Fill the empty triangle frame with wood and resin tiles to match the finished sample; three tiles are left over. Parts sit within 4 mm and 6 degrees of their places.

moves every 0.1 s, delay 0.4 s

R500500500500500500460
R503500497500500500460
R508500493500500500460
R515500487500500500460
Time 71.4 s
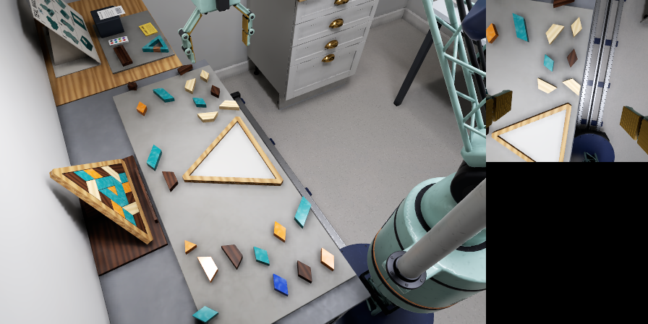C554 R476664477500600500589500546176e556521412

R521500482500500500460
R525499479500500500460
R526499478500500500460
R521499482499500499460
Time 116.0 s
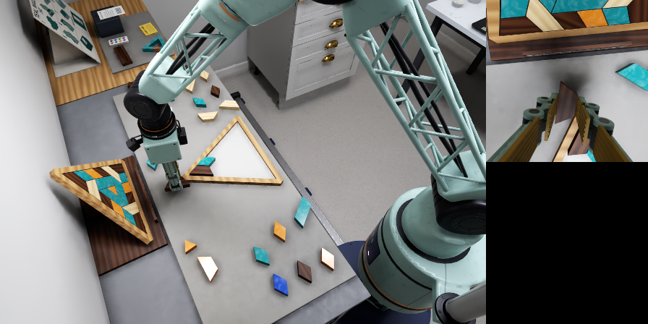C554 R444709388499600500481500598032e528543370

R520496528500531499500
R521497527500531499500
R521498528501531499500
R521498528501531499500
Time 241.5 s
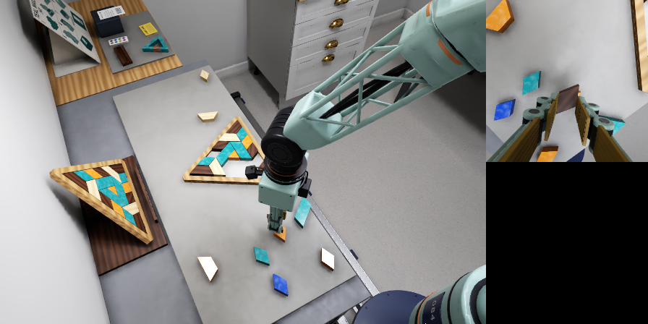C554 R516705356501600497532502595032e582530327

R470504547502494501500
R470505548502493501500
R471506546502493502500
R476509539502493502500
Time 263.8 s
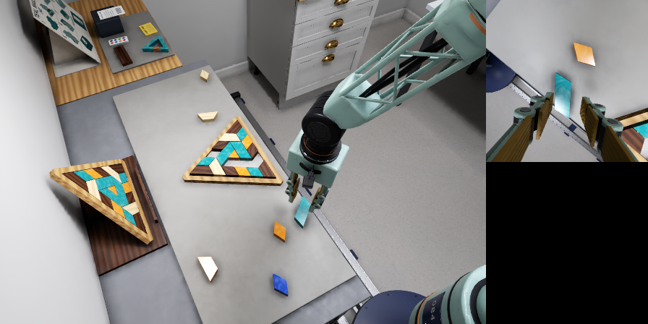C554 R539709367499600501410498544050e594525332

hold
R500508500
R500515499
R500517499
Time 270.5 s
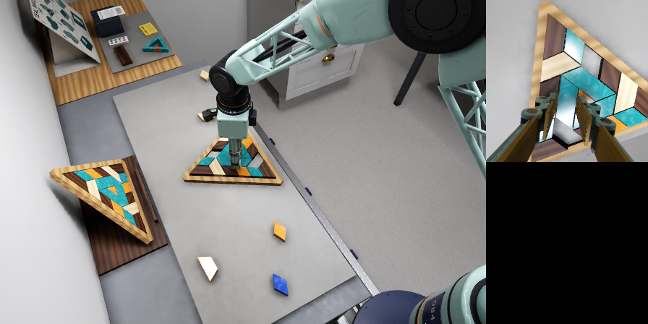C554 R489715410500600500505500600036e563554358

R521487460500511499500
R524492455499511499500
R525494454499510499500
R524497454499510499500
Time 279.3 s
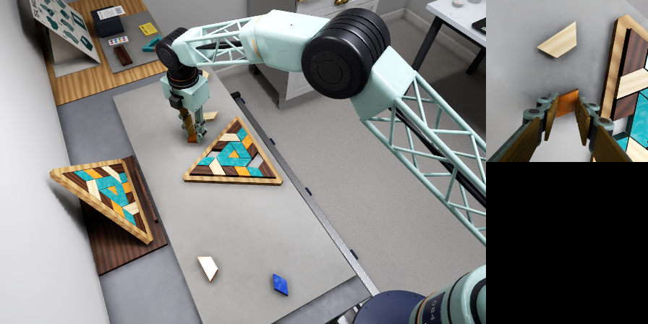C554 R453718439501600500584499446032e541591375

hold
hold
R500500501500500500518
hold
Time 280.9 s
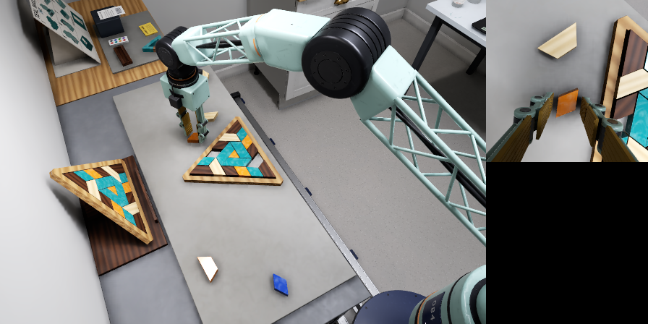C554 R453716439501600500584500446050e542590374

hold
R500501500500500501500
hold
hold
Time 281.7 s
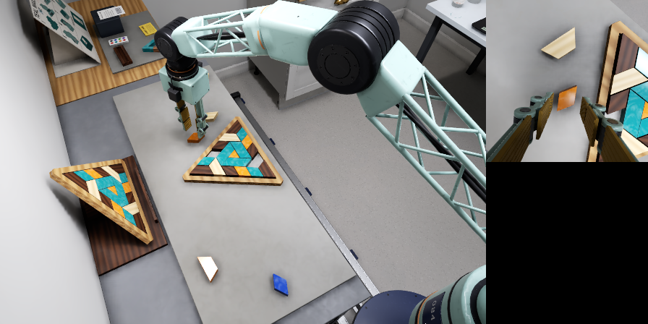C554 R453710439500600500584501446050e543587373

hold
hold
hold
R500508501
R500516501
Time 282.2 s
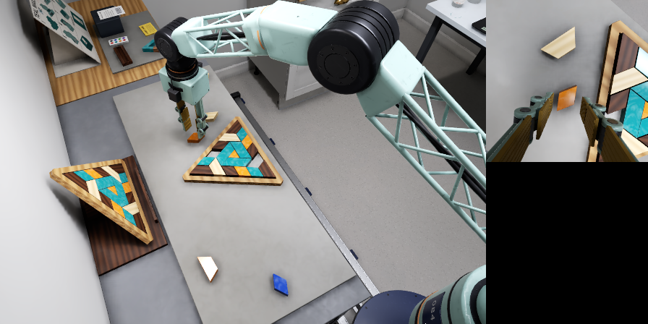C554 R453711439500600500584500446050e543587373

R500518501499500499500
R500512501
R500508501
R500506500
hold
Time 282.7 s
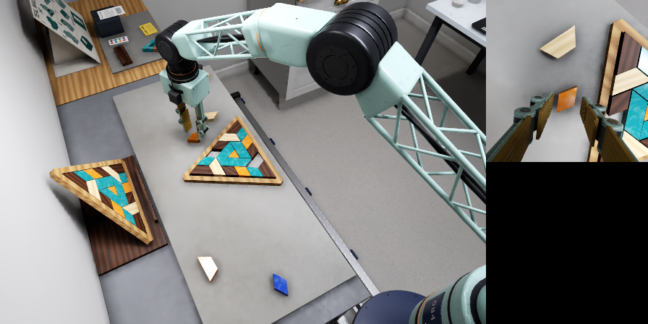C554 R453715439500600500584500446050e542590375

hold
R500500500500500500472
hold
hold
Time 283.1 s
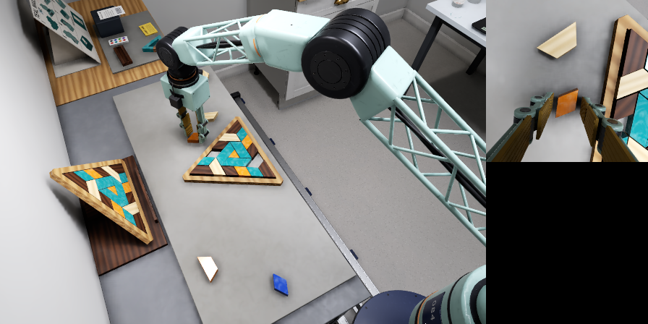C554 R453718439501600499584499446050e541591375

hold
hold
hold
hold
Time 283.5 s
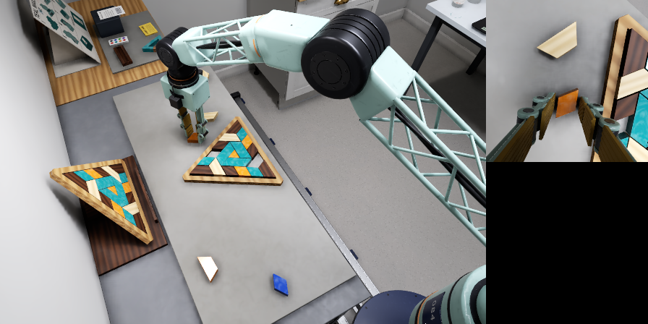C554 R453718439501600499584499446033e541591375

hold
R500494500
R501486499
R505477494
R510474488
R516476481
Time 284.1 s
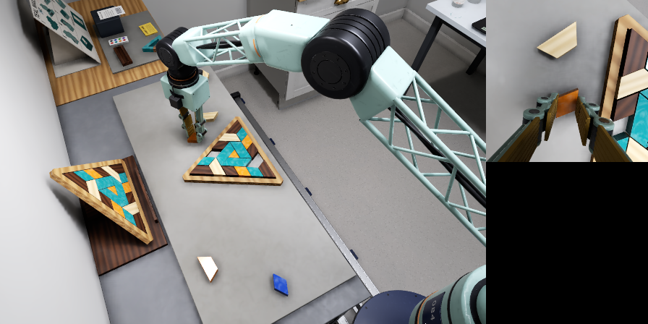C554 R452718439501600499584499446032e541591375

R521484475
R523492472
R523497473499499499500
R522504475
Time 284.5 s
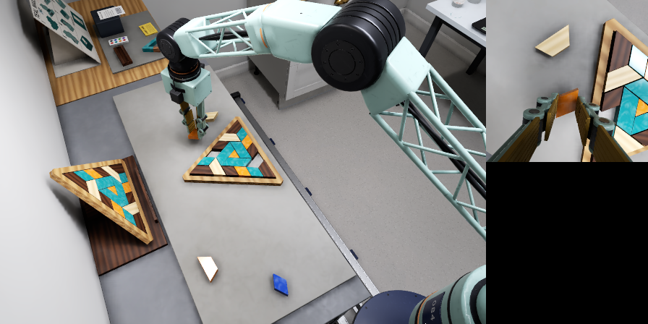C554 R456709436500600500584500446032e544584372

R519509479
R511511487
R504510495
hold
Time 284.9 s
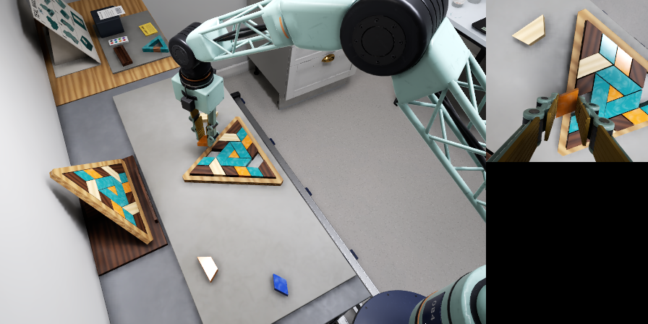C554 R466707423499600501585501447032e553567363

R500502500
hold
hold
R500494500
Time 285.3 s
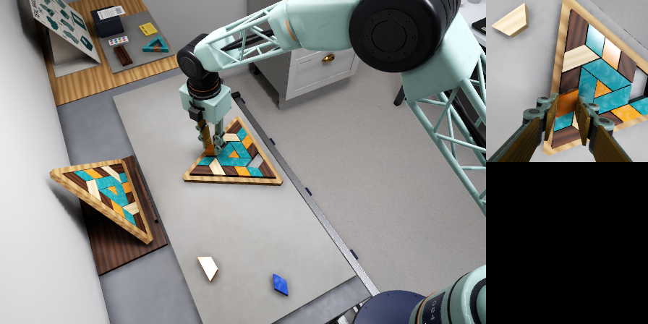C554 R469711420500600499585499447032e553566362

R499486501
R496478505
R490477512
R481487523
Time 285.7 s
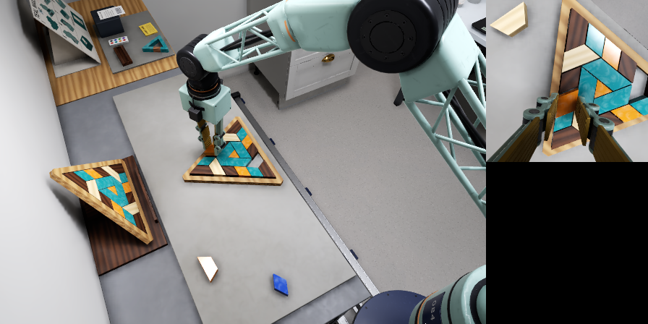C554 R469710420500600499585499447032e553566362

R473503532
R469519536
R472525534
R480528524502500503500
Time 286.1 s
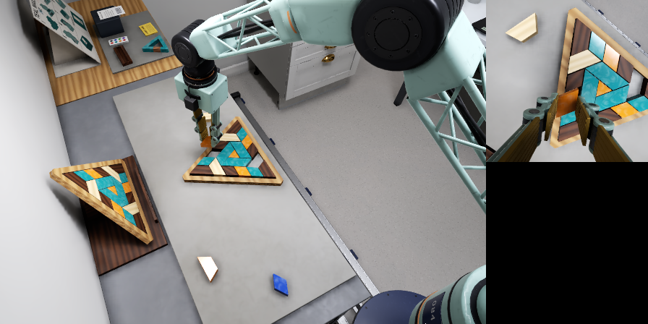C554 R465701425500600500585500447032e553567364

R488529513
R495522505
R498514502
R501505500
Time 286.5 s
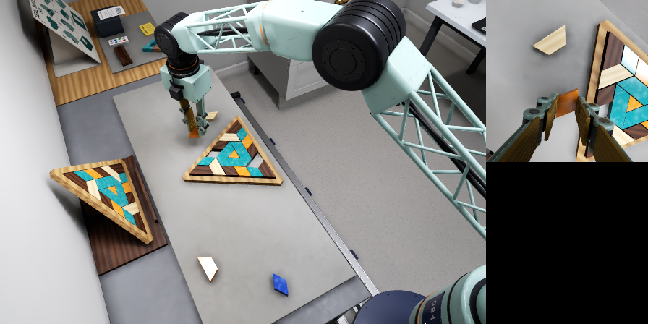C554 R454710438502600498585497447032e543587374

R500502500
hold
hold
hold
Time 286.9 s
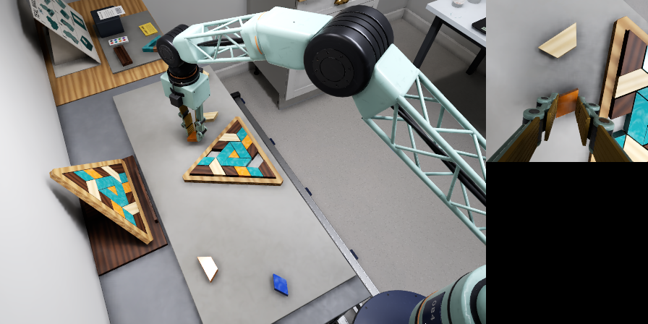C554 R453717439499600500585500447032e542589375

R500502500
R500504500
R500506500
R500505500
R500504500
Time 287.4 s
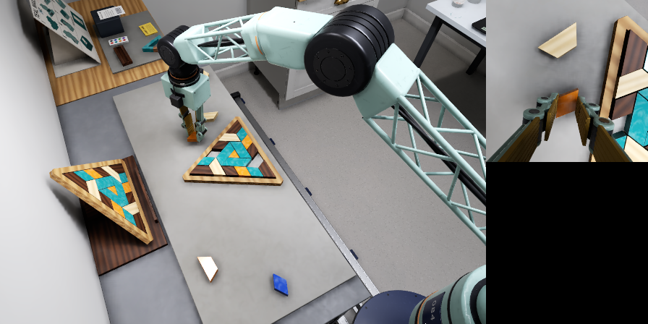C554 R453717439499600500585500447032e542589375

R500500500
hold
hold
hold
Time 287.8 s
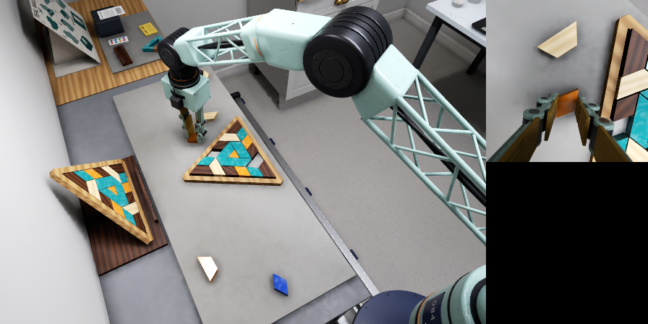C554 R453718439500600500585500447032e542590375

hold
hold
R500500500500500500518
hold
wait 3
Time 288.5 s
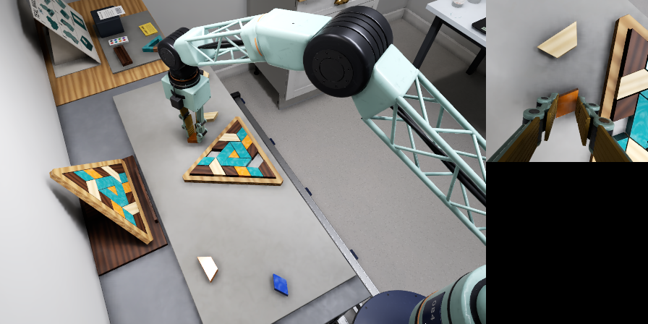C554 R453718439499600500585500447032e542590375

hold
hold
hold
R500494500
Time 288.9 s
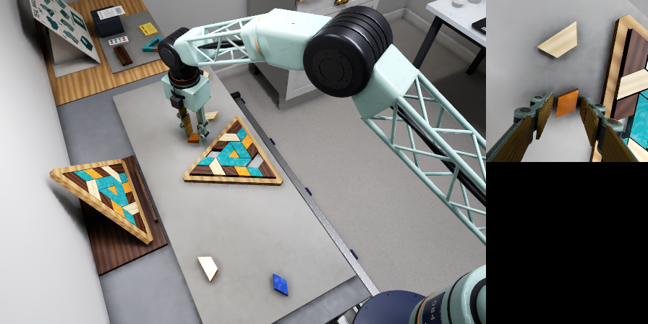C554 R453718439499600500585500447050e542590375

R500487500
R500481500
R499481500
R499488500
R500497500500501499500
hold
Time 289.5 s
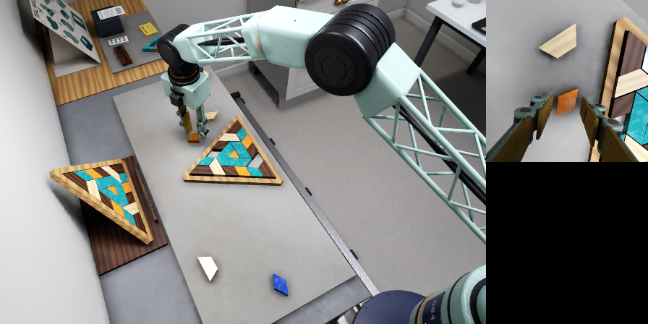C554 R453714439499600500585501447050e543588374

hold
hold
hold
R500508500
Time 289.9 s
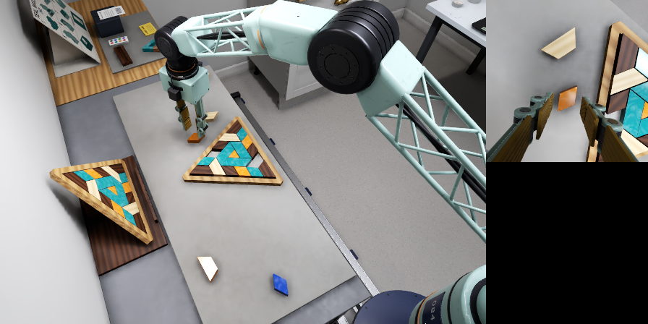C554 R453711439500600500584500446050e543587374

R500515500500499500500
R500518500
R500513500
R500508500
R500505500
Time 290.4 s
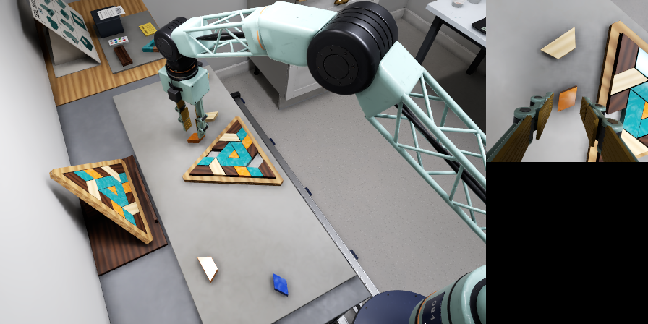C554 R453712439500600500584500446050e543588374

R500502500
hold
R500500500500500500472
hold
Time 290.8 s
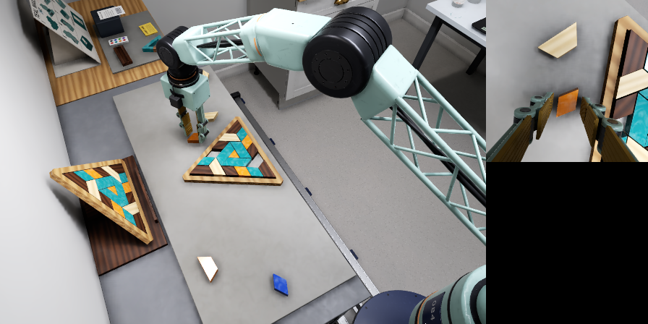C554 R453718439500600500585500447050e541590375

hold
hold
hold
hold
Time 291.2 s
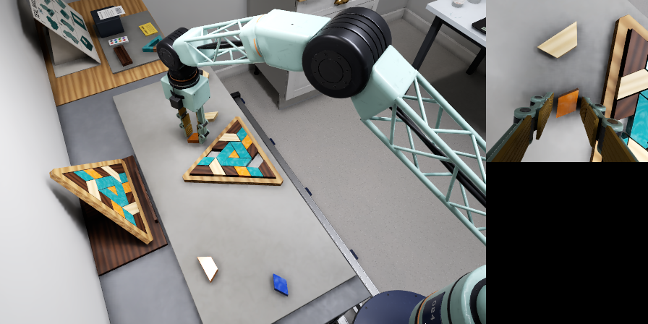C554 R453718439500600500585500447050e541590375

hold
hold
R500494500
R501487499
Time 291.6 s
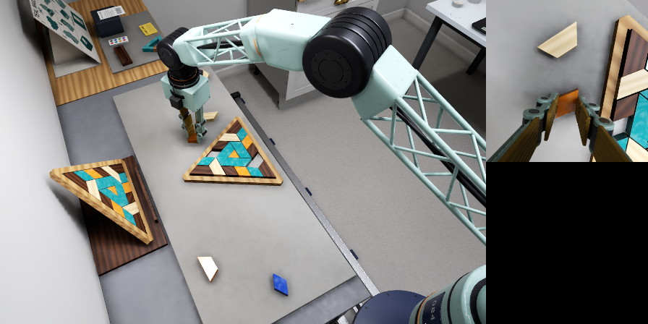C554 R453718439500600500585500447032e541590375

R505477494
R509473488
R516476481
R520485476
R523492473
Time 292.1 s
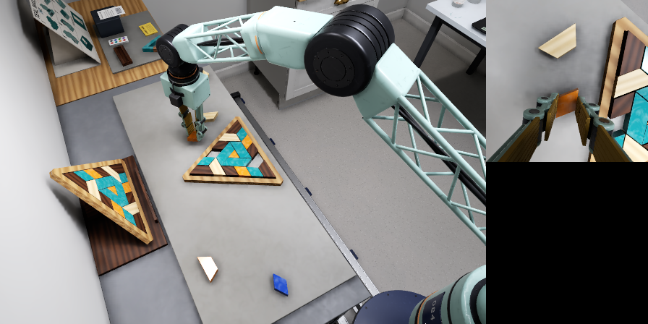C554 R453713438500600500585500447032e543587373

R524496472
R523504474
R519509478
R511511487
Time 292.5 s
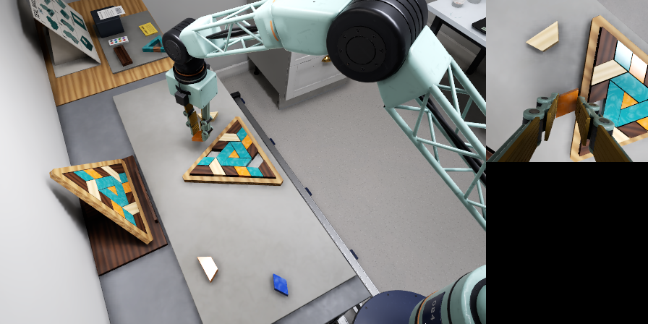C554 R460706430499600501585502447032e548575368

R504510495
R500507500
hold
hold
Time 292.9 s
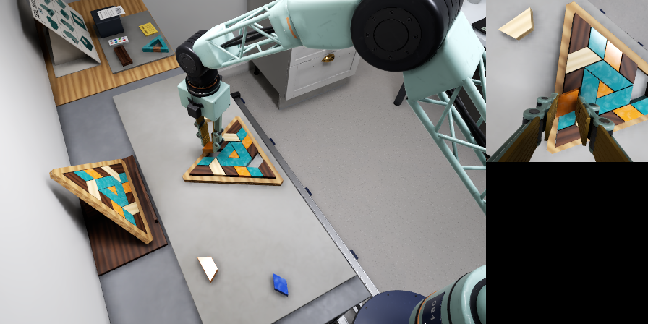C554 R469709420499600501585501447032e554565361

hold
R500494500
R499486501
R496478505
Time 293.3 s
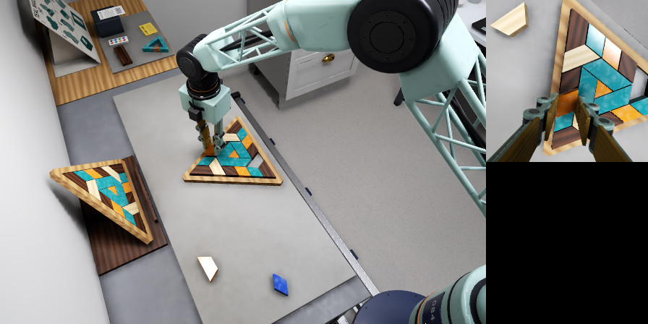C554 R469710420500600500585500447032e553566362

R491477511
R481487522
R472502532
R469518537
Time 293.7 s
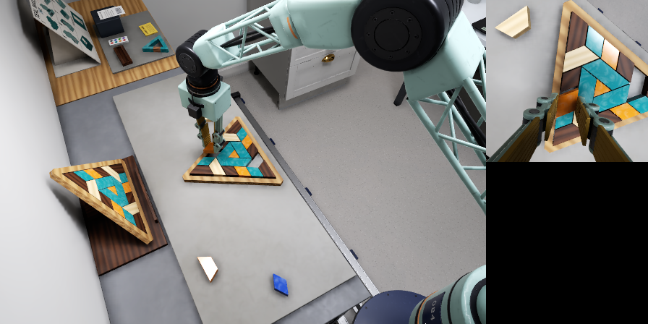C554 R469705420500600500585500447032e554564361

R472525534
R480529524
R488529514
R495522506503500502500
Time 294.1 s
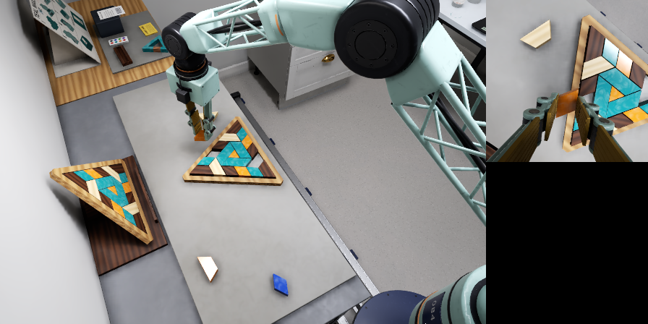C554 R458704432502600498585498447032e547578369

R498513502
R500506499
hold
R500500500
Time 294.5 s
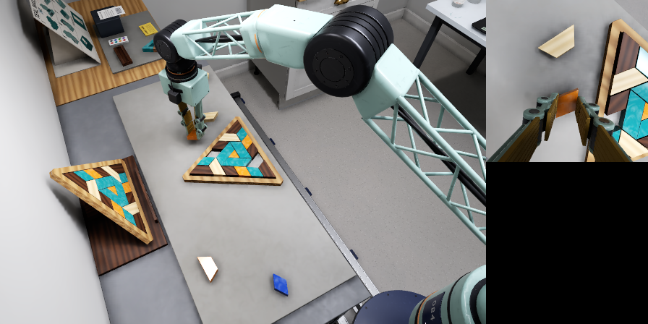C554 R453715439501600499584499447032e542590375

hold
hold
hold
R500501500
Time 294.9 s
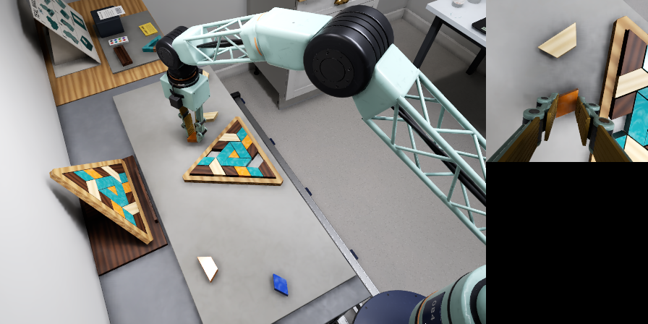C554 R453717439500600501585500447032e542589374

R500503500
R500505500
R500506500
R500505500
R500500500
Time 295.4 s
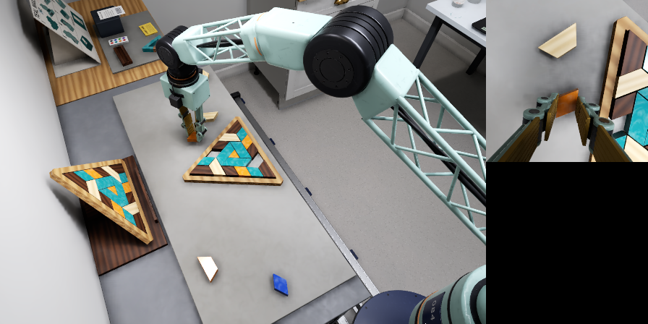C554 R453717439500600501585500447032e542589374

hold
hold
hold
hold
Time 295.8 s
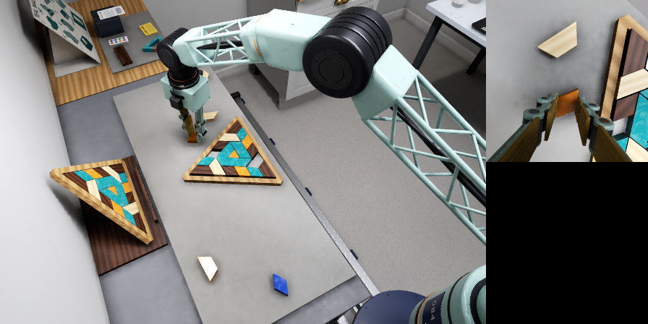C554 R453718439500600500585500447032e542590375

hold
R500500500500500500518
hold
hold
hold
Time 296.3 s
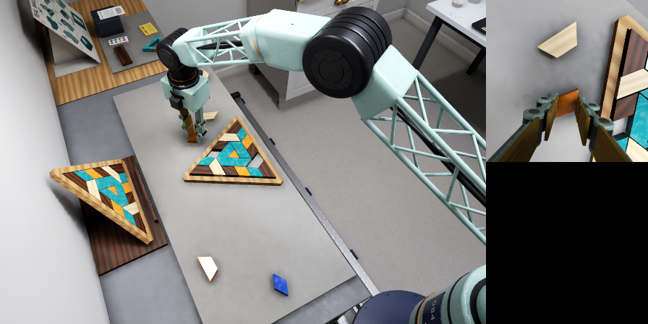C554 R453718439500600501585500447032e541590374

hold
hold
R500494500
R500487500
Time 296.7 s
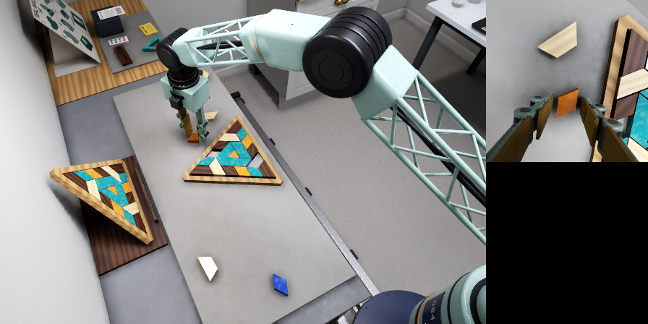C554 R453718439500600501585500447050e541590374

R500481500
R499481500
R500489500499500500500
hold
hold
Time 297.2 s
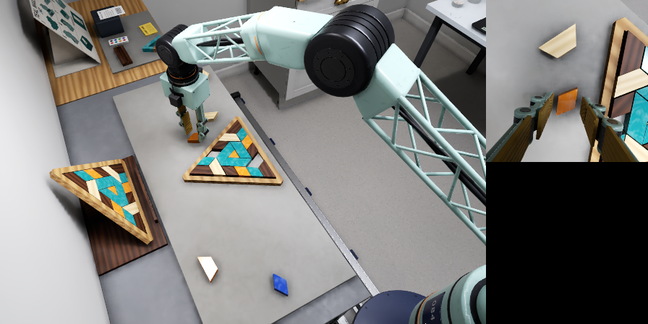C554 R453715439500600501585500447050e542589374

R499501500
hold
hold
R500507500
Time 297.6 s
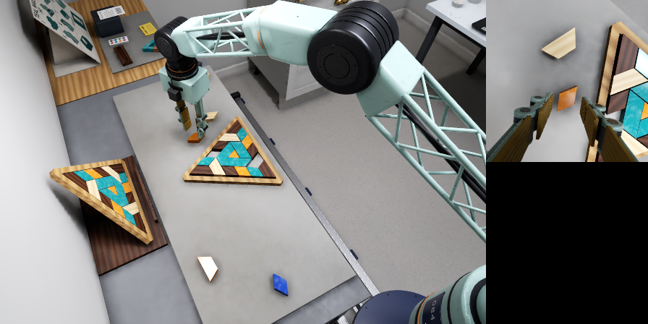C554 R453711439500600500585500447050e543587374

R500515500
R500518500
R501513500
R500508500
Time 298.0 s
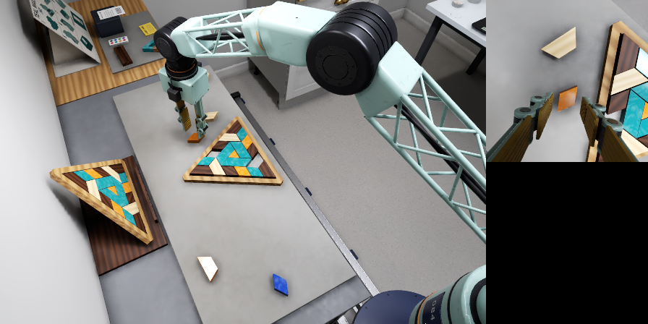C554 R452712439500600500585500447050e543588374

R500505500
R500502500
hold
hold
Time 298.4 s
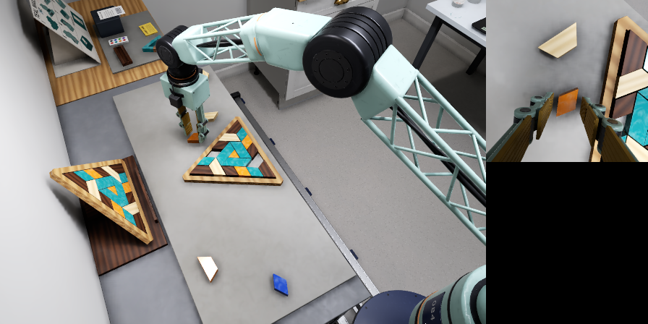C554 R453718439500600500585500447050e541590375

R500500500500500500472
hold
hold
hold
hold
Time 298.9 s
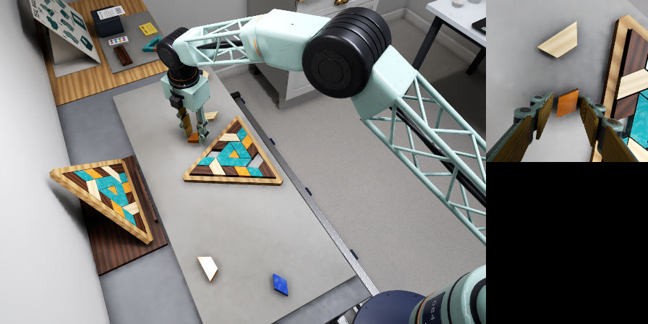C554 R453718439500600500585500447050e541590375

hold
hold
hold
R500494500
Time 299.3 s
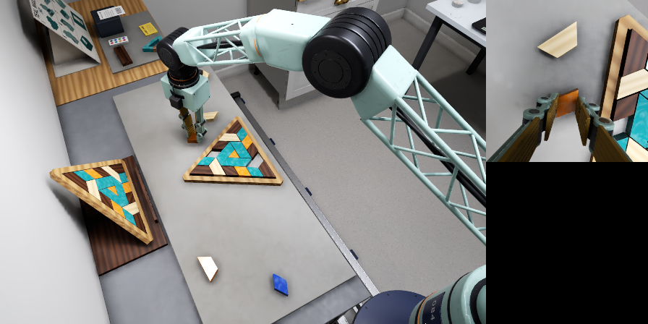C554 R453718439500600500585500447032e541590375

R501487499
R505477494
R510473488
R516476481
R520485476
R523493473
R524496472
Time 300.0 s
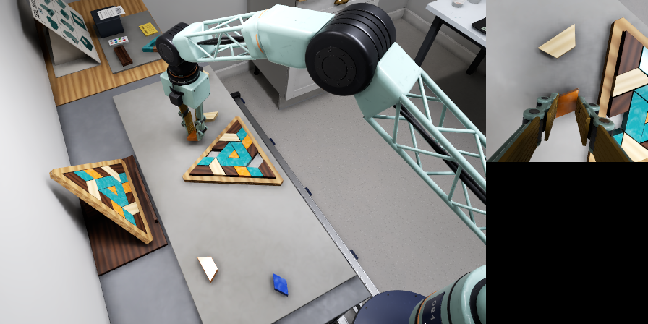C554 R454712438500600500585500447032e545583372

R522503474
R519509478
R511512488
R504510496
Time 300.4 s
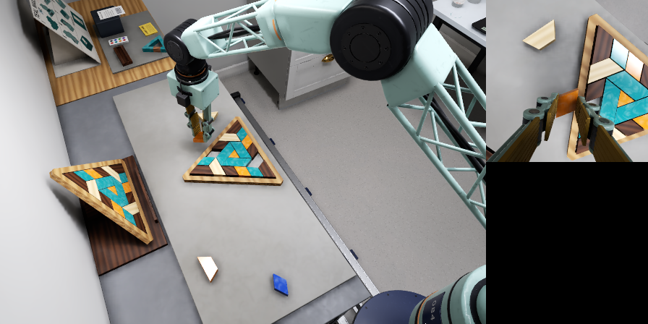C554 R463706427499600501585502447032e552569364

R500506499
hold
R500500500
hold
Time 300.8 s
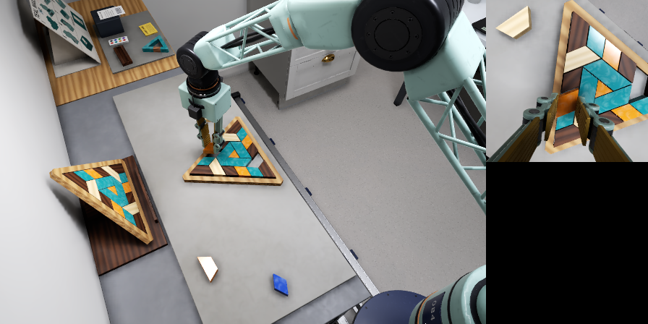C554 R469709420499600501585501447032e554565362

R500499500
R500494500
R499487501
R496479505
R491476511
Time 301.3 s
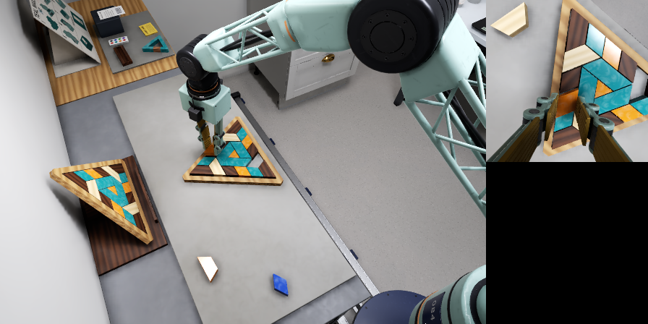C554 R469710420500600500585500447032e553566362

R481487523
R473503533
R469519537
R472524534
